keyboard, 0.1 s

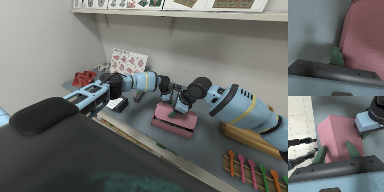R 154 425 334, -28 94 21, 40 -9 91, 62. L 202 524 464, 43 89 -14, -38 4 -92, 0. Base. Head 27 43. Camera 593, 0 69 73, 100 0 0

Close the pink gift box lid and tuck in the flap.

R> f2 w1 i5 l2 x13
